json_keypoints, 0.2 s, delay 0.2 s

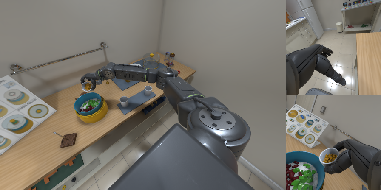R 661 -69 183, 21 44 -88, 80 44 41, 50, tips 13 7 105, 20 70 105, 6 70 105, -9 36 47, -18 35 43. L 340 361 151, 36 20 -91, 59 -81 5, 81, tips 13 10 103, 18 -89 104, 3 -90 105, -11 -90 102, -24 -88 86. Base. Head -40 49. Camera 114 -50 590, 50 -43 -75, -64 -77 0
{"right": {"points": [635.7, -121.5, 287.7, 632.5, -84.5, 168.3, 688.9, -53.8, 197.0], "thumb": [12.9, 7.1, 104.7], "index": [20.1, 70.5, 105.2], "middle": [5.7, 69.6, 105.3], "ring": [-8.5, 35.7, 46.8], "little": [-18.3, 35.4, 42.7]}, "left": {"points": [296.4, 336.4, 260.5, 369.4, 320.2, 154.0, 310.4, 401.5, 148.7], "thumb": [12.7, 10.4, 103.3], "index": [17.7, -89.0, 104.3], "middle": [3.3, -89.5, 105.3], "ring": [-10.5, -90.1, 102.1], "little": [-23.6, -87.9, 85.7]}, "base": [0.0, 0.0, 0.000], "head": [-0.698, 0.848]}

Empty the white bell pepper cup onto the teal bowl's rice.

{"right": {"points": [635.0, -121.0, 288.0, 638.5, -81.4, 171.4, 682.9, -57.1, 194.2], "thumb": [14.3, 29.0, 101.7], "index": [19.6, 59.8, 104.5], "middle": [5.3, 58.0, 103.1], "ring": [-8.6, 35.9, 46.6], "little": [-17.9, 35.0, 43.0]}, "left": {"points": [296.4, 336.7, 260.5, 369.5, 320.3, 154.1, 310.5, 401.6, 148.6], "thumb": [12.6, 10.3, 103.3]}, "base": [0.2, -0.2, 0.000]}
